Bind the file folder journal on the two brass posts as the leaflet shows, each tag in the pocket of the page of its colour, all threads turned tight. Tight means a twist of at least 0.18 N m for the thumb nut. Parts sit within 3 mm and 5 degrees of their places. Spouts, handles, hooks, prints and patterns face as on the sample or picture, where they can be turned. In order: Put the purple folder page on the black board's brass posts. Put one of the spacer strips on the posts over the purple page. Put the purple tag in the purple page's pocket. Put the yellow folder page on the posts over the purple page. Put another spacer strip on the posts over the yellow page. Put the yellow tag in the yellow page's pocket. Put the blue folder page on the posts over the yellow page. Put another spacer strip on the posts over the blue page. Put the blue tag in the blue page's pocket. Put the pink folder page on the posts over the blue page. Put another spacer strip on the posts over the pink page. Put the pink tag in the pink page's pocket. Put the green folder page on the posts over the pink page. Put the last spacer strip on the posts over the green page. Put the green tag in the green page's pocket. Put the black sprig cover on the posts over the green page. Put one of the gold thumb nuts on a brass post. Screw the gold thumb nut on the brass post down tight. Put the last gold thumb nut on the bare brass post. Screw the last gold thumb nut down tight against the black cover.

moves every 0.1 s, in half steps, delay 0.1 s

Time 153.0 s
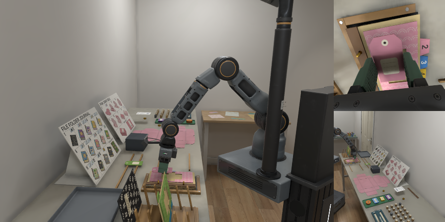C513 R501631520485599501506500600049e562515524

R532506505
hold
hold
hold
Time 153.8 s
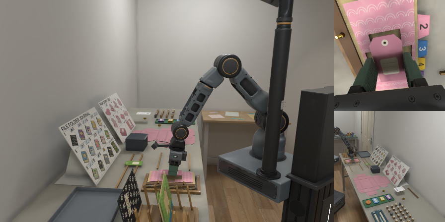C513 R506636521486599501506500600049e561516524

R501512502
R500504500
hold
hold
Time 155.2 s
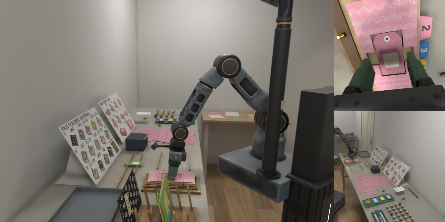C513 R506631519486599500500500600057e564513524

R488420443498458491500
R488422433497452490500
R488434428497446490500
R487446423496442488500
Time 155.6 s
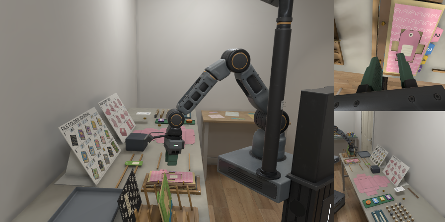C513 R504614505494600495465503594024e570509520

R486456422496440488500
R485466420496438488500
R486476422496438488500
R486480422497440490500
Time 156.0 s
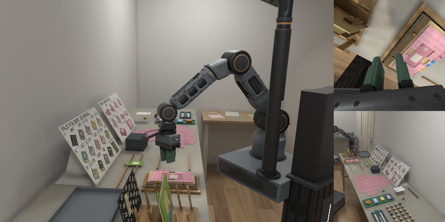C513 R501606488506599492428510569024e567512514

R486484422497440490500
R486486422496440488500
R484486423496440488500
R487486429497444490500
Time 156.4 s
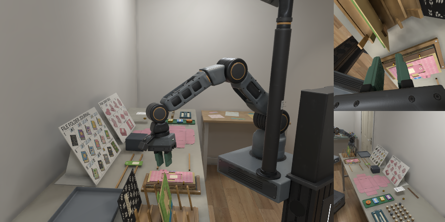C513 R498603471517598495406518530024e561521505

R492490445497456493500
R494494464498472494500
R496496483498486497500
R498498494
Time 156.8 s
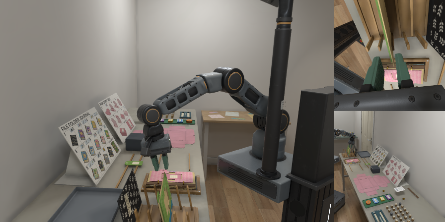C513 R496601462523597498403523507024e557527500

hold
hold
R506518501501500502500
R512538498501500504500
R514548499
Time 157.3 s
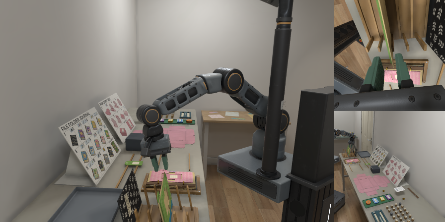C513 R497604462522598498403522507024e558527499

R513550500
R510548500
R509540498
R507522499
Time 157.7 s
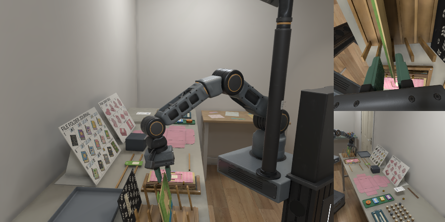C513 R499613462521598498402521507024e557529499

hold
hold
R500498500500500500476
hold
R500500500
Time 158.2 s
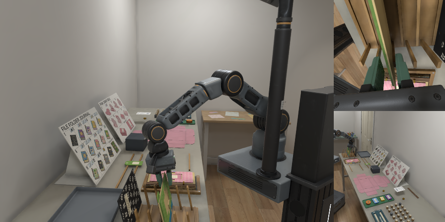C513 R500616462521598498402521507024e557529498

hold
hold
hold
hold
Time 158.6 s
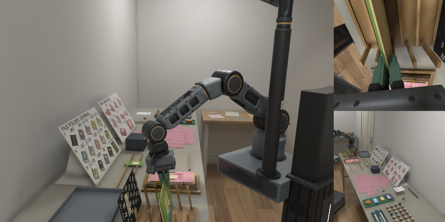C513 R500616462521598498402521507005e557529498

hold
R498480501
R495456507
R494434531
R492424557
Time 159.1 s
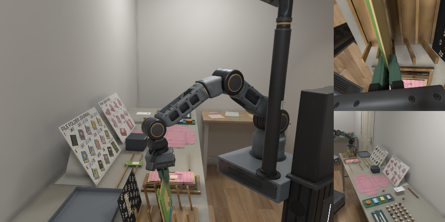C513 R499610463521598498402521507005e559526500

R494426579498502497500
R499434588495508494500
R511456594484520487500
R524478594475534479500
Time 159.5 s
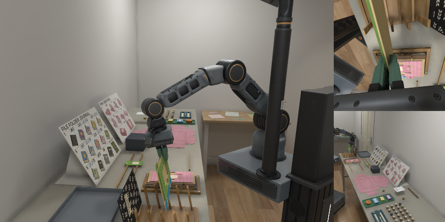C513 R499595480523597494403524511005e562517512

R531498587469544471500
R536512577465546469500
R536520571465548469500
R536522568465550469500
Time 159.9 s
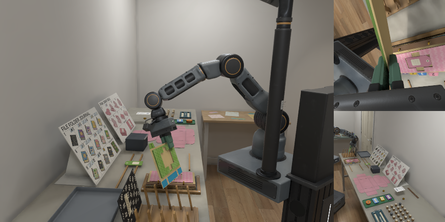C513 R505596498535586462418548531005e563514525

R533526563464548467500
R531532557464548467500
R530536553464548467500
R529540549465548469500
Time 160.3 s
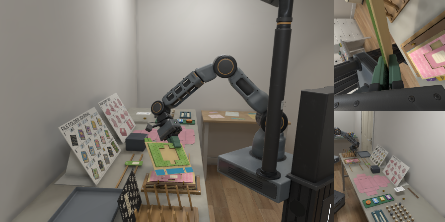C513 R512602511533562429446574540005e560517538

R528544544465548469500
R527548543465548469500
R525550541465548469500
R522550541466546471500
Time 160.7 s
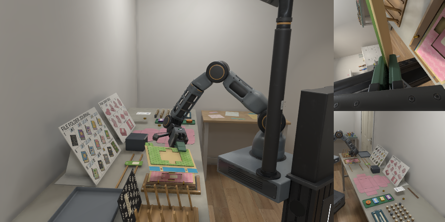C513 R518612521515535407479593531005e556526552

R518540532474536477500
R512528521482526484500
R506514511491514492500
hold
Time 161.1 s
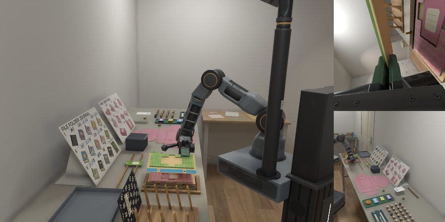C513 R521619527495517402500599517005e555534561

hold
hold
R502510499
R502522499
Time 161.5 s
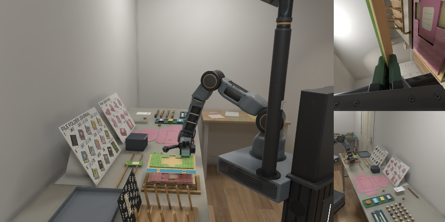C513 R521620527494517402500599517005e554534561

R500532500
R500538500
R500532500
R500524500
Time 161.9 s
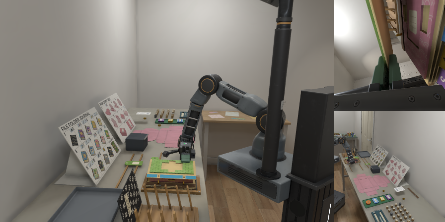C513 R521628527494517402500599517005e552540562

R500520500
R500518500
R500512500
hold
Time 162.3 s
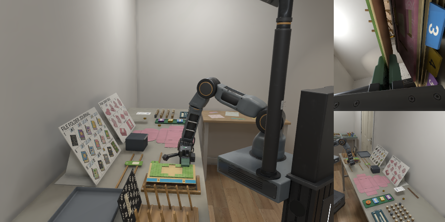C513 R521631527494517402500599517005e551543563

hold
hold
R500500500503500500500
R502502499506500501500
R500502497506500501500
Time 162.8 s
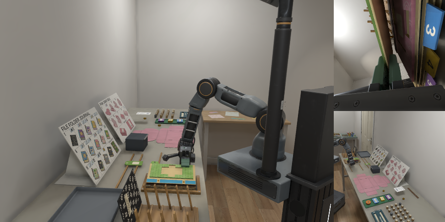C513 R521632527494519402500598519005e551543562

R499502498506500501500
R500502500504500499500
hold
R500500500
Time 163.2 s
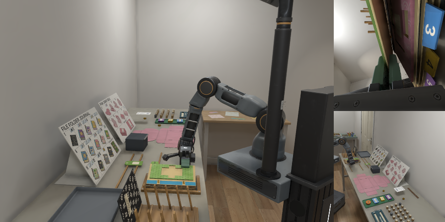C513 R521632527494522403501598522005e551542562

hold
R500500500500500500527
hold
hold
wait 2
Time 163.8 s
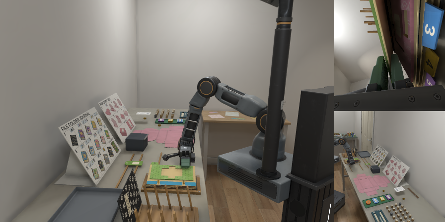C513 R521632527494522403501598522019e551542562

hold
hold
hold
R502498519
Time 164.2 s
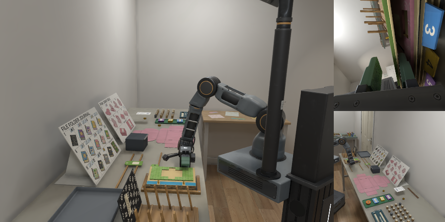C513 R521632527494522403501598522032e551542562

R503494539
R502482557502504499500
R501472566506510495500
R498472568514526486500
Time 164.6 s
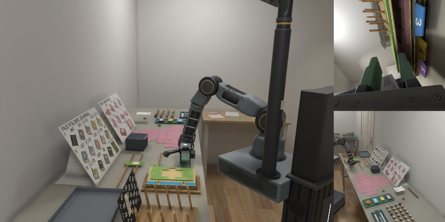C513 R522629538491524403503597524032e555539567

R496478565525542477500
R494482563530550473500
R494484563530550473500
R494486566530550473500
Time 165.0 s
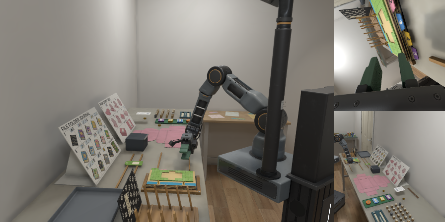C513 R520624552467546417530588537032e567526569

R495484568530552473500
R497484567530552473500
R500484567529550472500
R498484568529550472500
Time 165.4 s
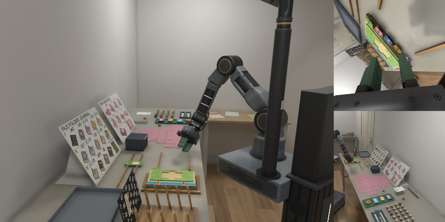C513 R520621566452569446561571536032e577514564

R499484570532550472500
R501484568532550472500
R502482567532550472500
R503484564528548475500
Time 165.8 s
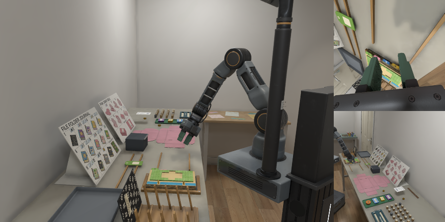C513 R520617581455587482585549522032e583507556

R503484562527544476500
R503486552522536480500
R501488540516528485500
R502494522511518491500
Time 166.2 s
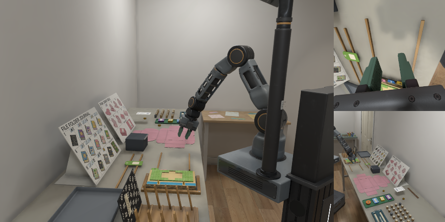C513 R521614592466594507594534504032e583505553

hold
hold
R500500500
hold
B503500495
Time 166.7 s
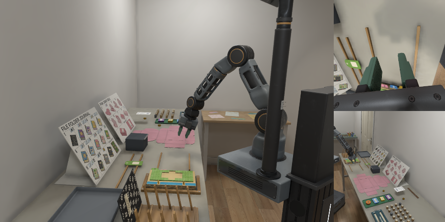C513 R521614593468594511595532502032e583505553

B512500484
B524499471
R500502506 B536499464
B545499459
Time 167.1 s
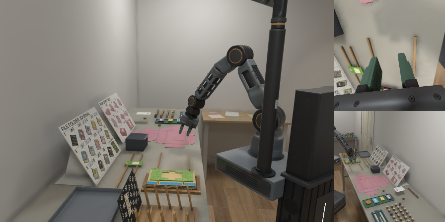C513 R524614608469594514594532494032e582505564

B552499448
R500502503 B557498438
B561498432
B561498430
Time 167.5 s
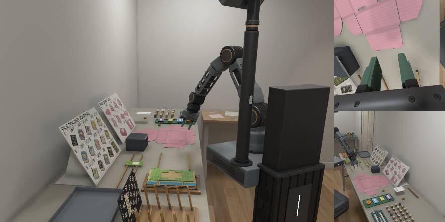C513 R531614644472594519592532477032e581505593

R502500501 B559498430
B555498433
B549498440
B541499450
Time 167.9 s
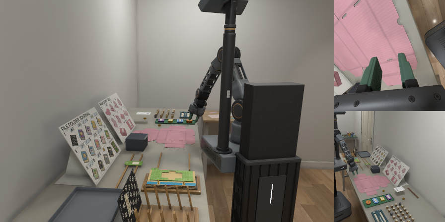C513 R547614683476594524585532459032e585505621

B531500463
R500498496 B520500476
R499498496500500500500 B509501488
R497498497 B506501496
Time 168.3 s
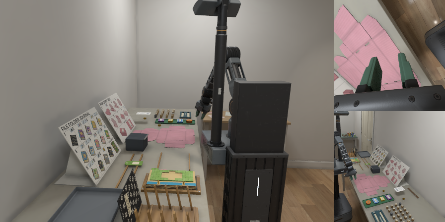C513 R558614700478594526581532450032e589505632

B512501499
B523501499
B533501499
B542501500
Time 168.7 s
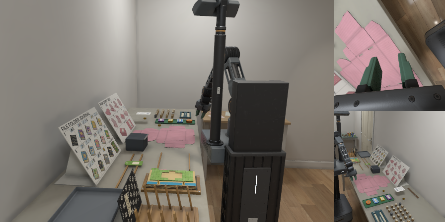C513 R557614706478594526581532451032e588505641

B549501500
B556501500
B561501500
B566500500
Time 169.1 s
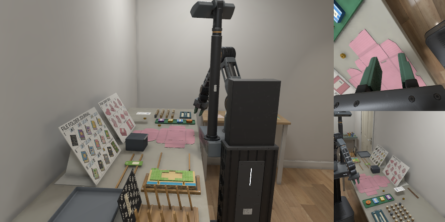C513 R556614728478594526581532451032e587505664

B569500500
B570500501
B569501503
B567501503
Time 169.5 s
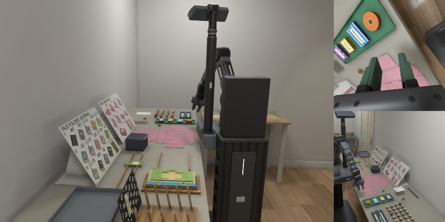C513 R554614757478594526581532451032e585505693

B563500501
B558500499
B552500500
B545500502
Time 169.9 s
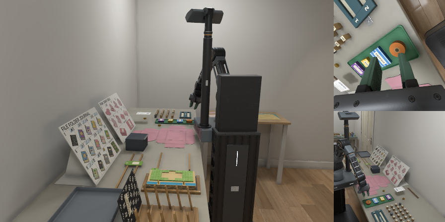C513 R552614783478594526581532452032e584505718

R501500498 B536500501
B526500501
B516500500
B507500501
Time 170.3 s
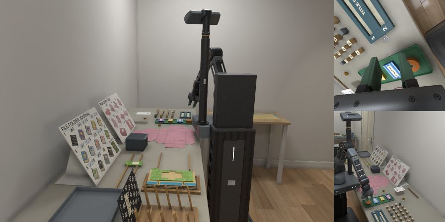C513 R551614798478594526581532452032e583505731

B503500505
R501498498 B505500514
B509501524
B513501533
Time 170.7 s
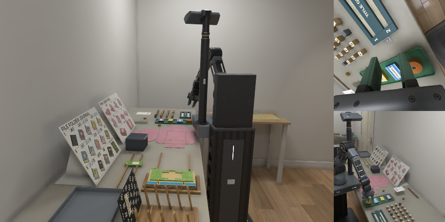C513 R548614798477594525582532454032e581505732

R498500499 B517501541
B521501548
B524501555
B526502562
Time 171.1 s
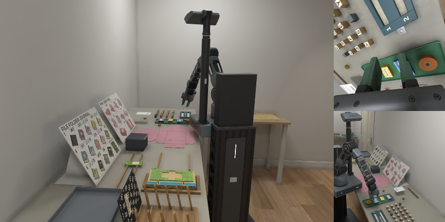C513 R532614799474594522588532465032e573505738

R498500499 B529502568
B531502572
B533503575
B534503580
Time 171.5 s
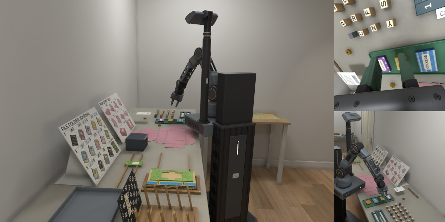C513 R506614795470594516593532484032e558505744

B535503581
B535503580
B535503581
B534503579
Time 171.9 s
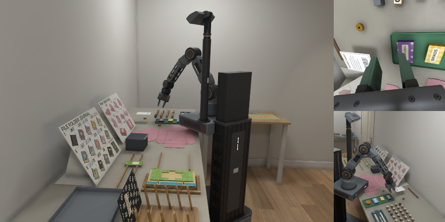C513 R478614784467594508594532507032e541505747

B533503577
B531503573
B529503568
B527502562
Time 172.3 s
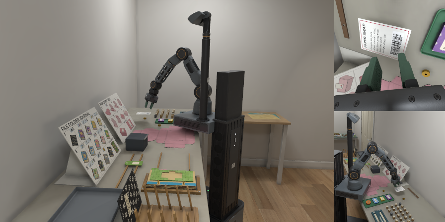C513 R455614767466594501590532529032e524505746

B524502556
B521502549
B518502542
B514502533
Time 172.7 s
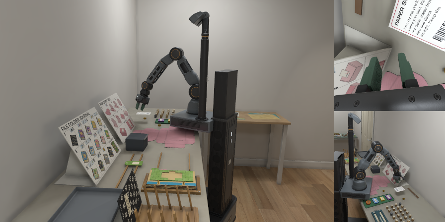C513 R441614753466594495584532543032e514505743

R500500502 B510501525
B507501516
R501500504 B503501508
R500500502
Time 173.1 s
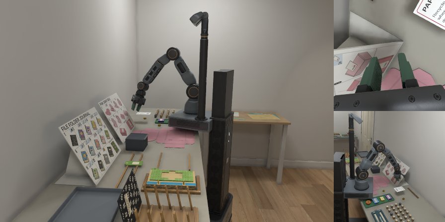C513 R436614747467594493581532548032e510505743

hold
hold
hold
hold
